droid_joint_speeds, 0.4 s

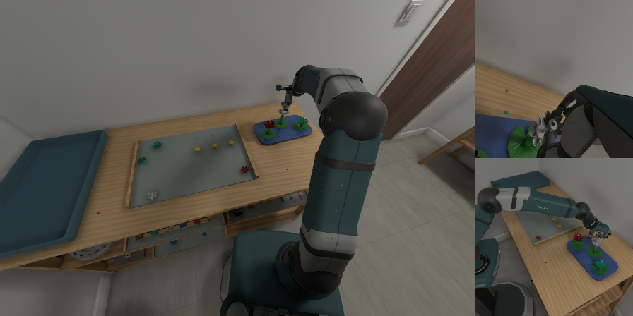R joints 1 31 79 33 8, 728 11 135, 1 8 -100, 99 -12 0, 20, tips 17 22 106, 17 70 108, 6 44 63. Torso joints 492. Camera 14 181 615, 60 6 -80, 10 -99 0

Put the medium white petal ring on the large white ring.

[0.00, 0.02, 0.04, -0.06, 0.00, 0.94, 0.000, 0.000, 0.000, 0.000, 0.000, 0.000, 0.000, 0.000, 0.000, 0.000]
